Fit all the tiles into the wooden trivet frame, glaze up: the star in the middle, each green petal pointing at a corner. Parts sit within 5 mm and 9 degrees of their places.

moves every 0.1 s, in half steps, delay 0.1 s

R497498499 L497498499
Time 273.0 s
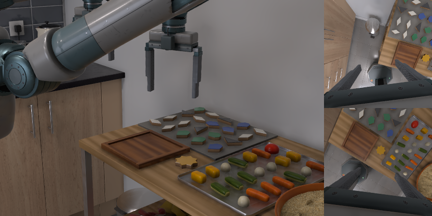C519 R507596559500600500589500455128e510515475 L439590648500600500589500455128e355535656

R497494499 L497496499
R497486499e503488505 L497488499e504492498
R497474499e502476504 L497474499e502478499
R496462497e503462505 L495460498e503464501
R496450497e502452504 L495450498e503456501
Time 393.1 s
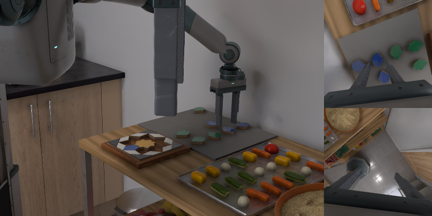C519 R502546386500600500491500400128e425465352 L559652646500600499412500453056e490536655

L496498497
hold
hold
hold
L499510498502500499500
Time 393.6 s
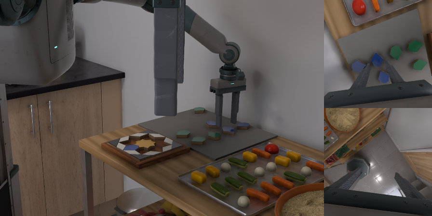C519 R502546386500600500491500400128e425465352 L559652646500600499412500453056e490536655

L501520497
L501524497502502499500
L501520497
L500512500
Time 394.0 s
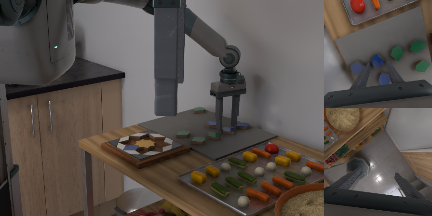C519 R502546386500600500491500400128e425465352 L560655646500600500411500454056e491537654

L498506501502500499488
hold
hold
hold
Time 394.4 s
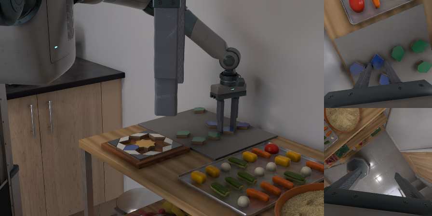C519 R502546386500600500491500400128e425465352 L560657646500600501411501454047e491538653

hold
L497498499500500500497
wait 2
L497478499
L494458496
L475448481498498501500e478466519
L446454461498494501500
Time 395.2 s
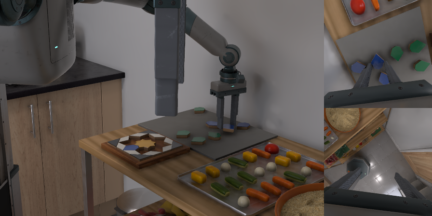C519 R502546386500600500491500400128e425465352 L559653646500600501411501454047e490537655

L412470435498492501500
L387484416498490501500
L373494405498490501500
L370498402498488501500
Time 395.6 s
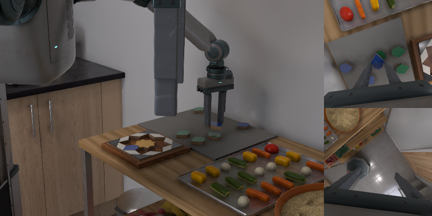C519 R502546386500600500491500400128e425465352 L544648634500600500414500449047e481531660

L368500403498488501500
L367500401498488501500
L369502401498488501500
L370504402498488501500e490506502
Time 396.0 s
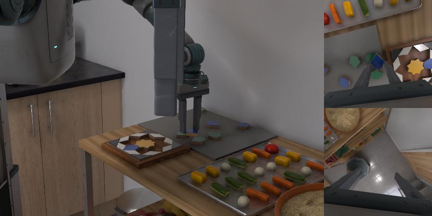C519 R502546386500600500491500400128e425465352 L521648617501600500418501443047e471530664

L375506409499490503500e501514497
L386508414499490503500e510524493
L408510433498492501500e512524492
L435508451498494501500e512522492
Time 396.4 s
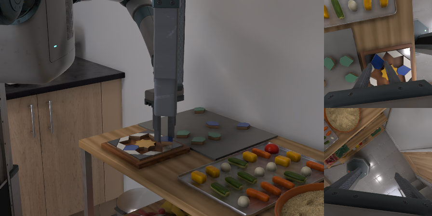C519 R502546386500600500491500400128e425464352 L499649601500600500422500438047e470533665

L464504475
hold
L495500498
hold
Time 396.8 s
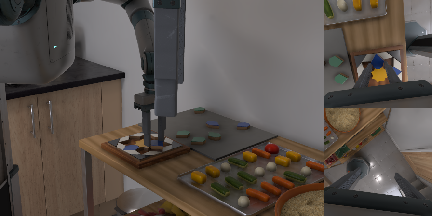C519 R502546386500600500491500400128e425464352 L493650596500600500423500436047e472536664

hold
L496504502
L495510504
L495516504
L496520502
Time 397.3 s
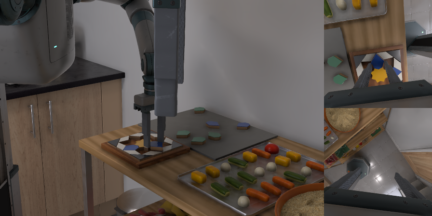C519 R502546386500600500491500400128e425464352 L493652597500600500423500436047e472536664

L498520501
L498516501502500499500
L497510499
L497504499
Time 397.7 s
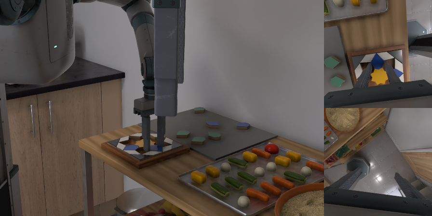C519 R502546386500600500491500400128e425464352 L493655597500600500423500436047e473538663

hold
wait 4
L499498503
hold
hold
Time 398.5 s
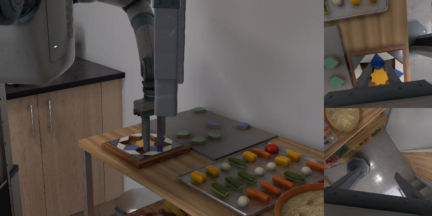C519 R502546386500600500491500400128e425464352 L493656597500600500423500436047e473539662

hold
L498498501500500500505
hold
hold
hold
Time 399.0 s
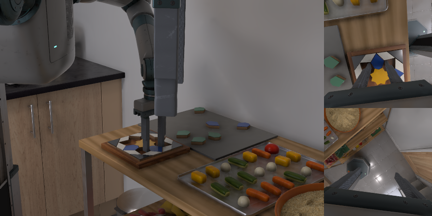C519 R502546386500600500491500400128e425464352 L493656597500600500423500436052e473538663

L497496499
L497484499
L502468504
L518458525500498500500
L539458550
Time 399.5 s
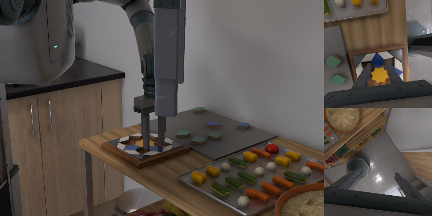C519 R502546386500600500491500400128e425464352 L493652597500600500423500436052e472537663

L565472582500496500500
L585486606498496501505
L599496621499496498500
L603498624499496498500
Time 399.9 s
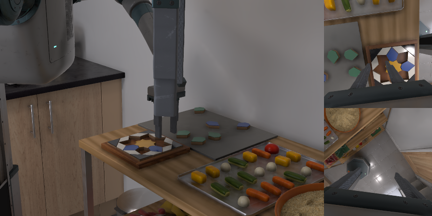C519 R502546386500600500491500400128e425464352 L505648612499600500424499435057e465530667

L601498625501496497500
L599498626502496499500
L601500625502496499500e535498490
L600504623502496499500
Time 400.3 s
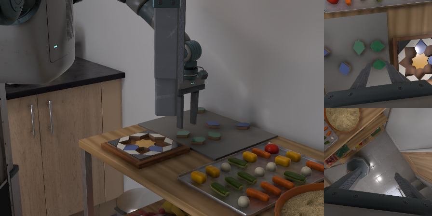C519 R502546386500600500491500400128e425464352 L524648635500600499426499433057e464528667

L596508618502496499500
L586514607502496499500
L569514585
L549512561501498497500
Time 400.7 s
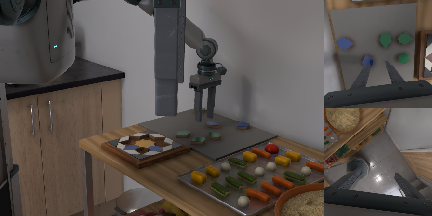C519 R502546386500600500491500400128e425464352 L541650655499600499428499431057e473530664

L524508533
L509502514
hold
L497498499502500499500
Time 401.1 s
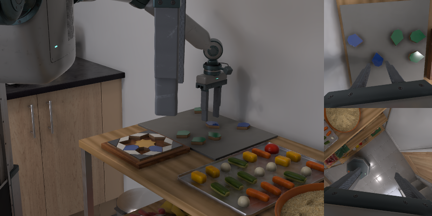C519 R502546386500600500491500400128e425465352 L546652661500600499428499430057e478533662

hold
hold
hold
hold
hold
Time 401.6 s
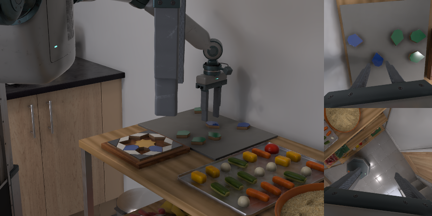C519 R502546386500600500491500400128e425465352 L546652661500600500428500430057e478533662

L496498497
hold
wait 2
L499510498
L501520497503500501500
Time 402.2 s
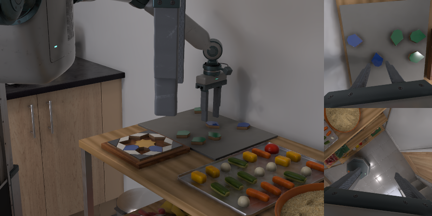C519 R502546386500600500491500400128e425464352 L546652661500600500428500430057e478532662

L501526497
L501522497
L498512501
L497506499499500498487
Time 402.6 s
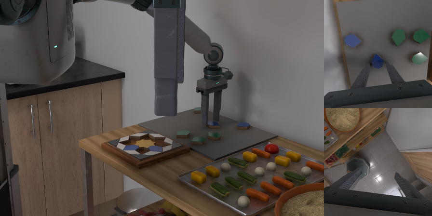C519 R502546386500600500491500400128e425464352 L546656661500600501428500430057e480535660

L497500499
hold
hold
hold
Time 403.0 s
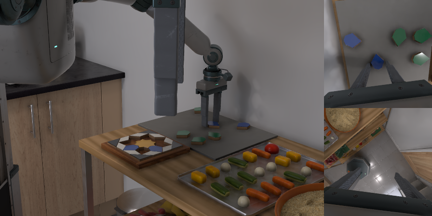C519 R502546386500600500491500400128e425465352 L546657661500600500428500430052e480535660

hold
hold
hold
L497478499
L494458496500496500500
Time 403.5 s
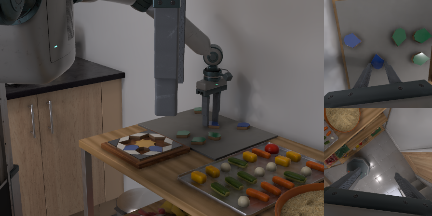C519 R502546386500600500491500400128e425465352 L546657661500600500428500430047e480535660

L475448479500480500500
L450454455500460500500
L425470429500440500500
L409484415500426500500
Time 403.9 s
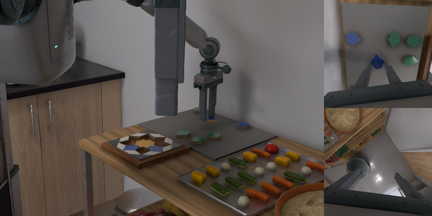C519 R502546386500600500491500400128e425464352 L541649656500600501440501420047e474531663

L401494407498420501500
L397498405498416501500
L397500405498416501500
L398502407498416501500
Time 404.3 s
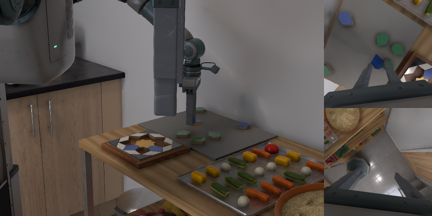C519 R502546386500600500491500400128e425464352 L524648640500600501485501401047e464528667

L401504407498418501500
L401506407498418501500
L401508407498418501500
L411508418498428501500e506506499
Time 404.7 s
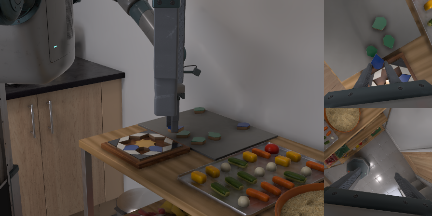C519 R502546386500600500491500400128e425464352 L506649623500600501535501406047e459528669

L430508436497444499500
L459504460499464498500
L477502480498480501500
hold
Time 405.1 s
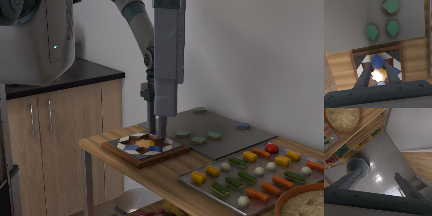C519 R502546386500600500491500400128e425465352 L495650613501600501563500422047e459529668

hold
hold
hold
L498500501
L499504503500502500500
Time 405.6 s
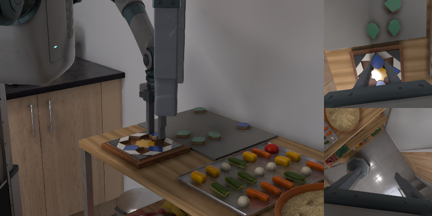C519 R502546386500600500491500400128e425465352 L495650613500600500564500423047e460529668

L497510504
L497516504502502499500
L496522502
L498520501
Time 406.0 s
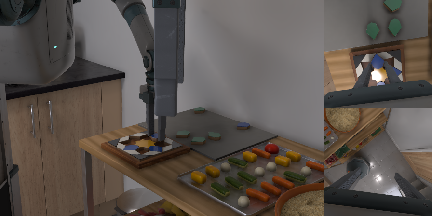C519 R502546386500600500491500400128e425465352 L495653613500600500563500423047e460530668

L500514500
L499508498
L497504499
hold
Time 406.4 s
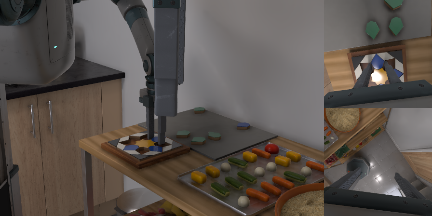C519 R502546386500600500491500400128e425465352 L495656613500600501563500423047e462531667

hold
hold
hold
L498500501
hold
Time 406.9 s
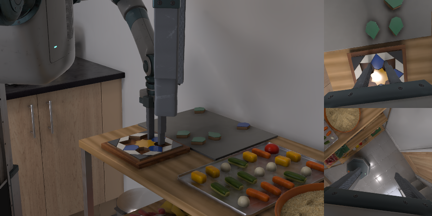C519 R502546386500600500491500400128e425465352 L495656613500600501563500423046e462531667

hold
L498500501500500500505
hold
hold
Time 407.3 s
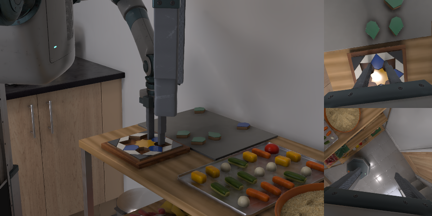C519 R502546386500600500491500400128e425465352 L495656613500600501563500423052e462531667

hold
L498490501
L498474501
L512460507
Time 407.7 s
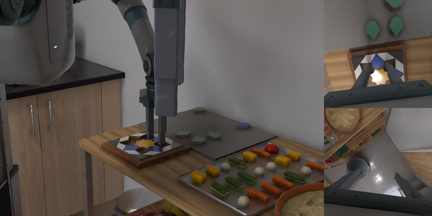C519 R502546386500600500491500400128e425465352 L494655613500600501563500423051e462531667

L538454520497502499500
L573464538498504501500
L606478556500506500500
L628492565500506500505
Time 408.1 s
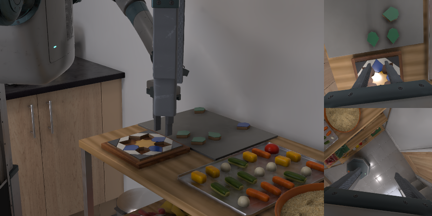C519 R502546386500600500491500400128e425465352 L503648618500600500562500422051e459528668

L638498572500506500500
L639498574
L639496574501506497500e570508476
L636496573501506497500
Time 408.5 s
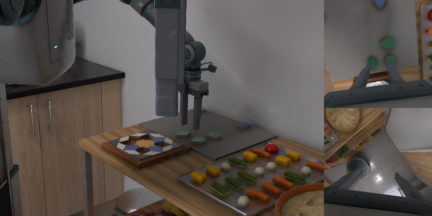C519 R502546386500600500491500400128e425465352 L528648630499600499560500420056e468529666

L638496572501506497500
L638500572502506499500
L639504574502506499500
L633508570502506499500
